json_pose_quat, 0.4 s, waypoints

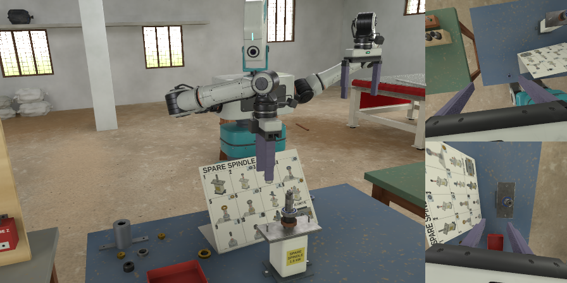R 544 -205 321, -1 0 -100, 99 -14 -1, 62. L 341 300 478, 0 0 -100, 0 -100 0, 128. Base. Camera 1352 -633 689, -91 31 -29, 33 94 -4
{"right": {"position": [0.544, -0.205, 0.321], "rotation": [0.002, -0.754, -0.656, 0.002], "gripper": 0.062}, "left": {"position": [0.341, 0.300, 0.478], "rotation": [0.001, -1.000, 0.000, 0.000], "gripper": 0.128}, "base": [0.000, 0.000, 0.000]}

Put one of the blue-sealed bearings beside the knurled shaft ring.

{"right": {"position": [0.585, -0.151, 0.305], "rotation": [-0.001, -0.754, -0.656, -0.001]}, "left": {"rotation": [0.000, -1.000, 0.000, 0.000]}}
